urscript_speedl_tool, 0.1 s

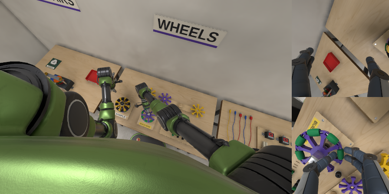R 3 941 304, 2 100 -6, -40 7 92, 17, tips 0 -17 146, 12 17 146, -12 16 147. L -263 817 488, -8 83 55, 12 56 -82, 126, tips 0 75 145, 12 -74 147, -12 -74 147. Base. Camera 1033, 0 92 40, 100 0 0

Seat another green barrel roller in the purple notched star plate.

speedl(in_tool([0.000, 0.000, 0.000, 0.00, 0.00, 0.00]), a=5) # right
rq_move(215) # right
set_thumb([0.000, 0.000, 0.000]) # right
set_index([0.000, 0.000, 0.000]) # right
set_middle([0.000, 0.000, 0.000]) # right
speedl(in_tool([0.000, 0.000, 0.000, 0.00, 0.00, 0.00]), a=5) # left
rq_move(0) # left
set_thumb([0.000, 0.000, 0.000]) # left
set_index([0.000, 0.000, 0.000]) # left
set_middle([0.000, 0.000, 0.000]) # left
set_base([0.000, 0.000, 0.00])
